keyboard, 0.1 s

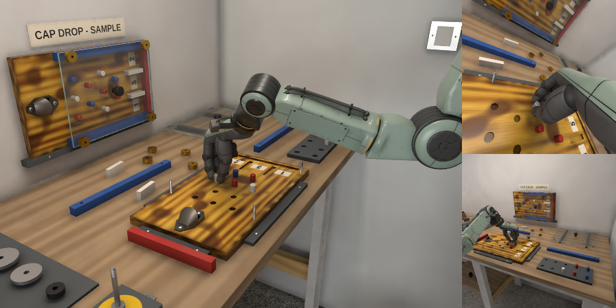R -30 417 862, -6 100 1, -49 -3 87, 4, tips 20 44 148, 31 71 150, 8 63 149, -14 51 67. Base. Camera 455, 0 39 92, 100 0 0

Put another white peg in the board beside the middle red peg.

> z2 middle 0 1 0
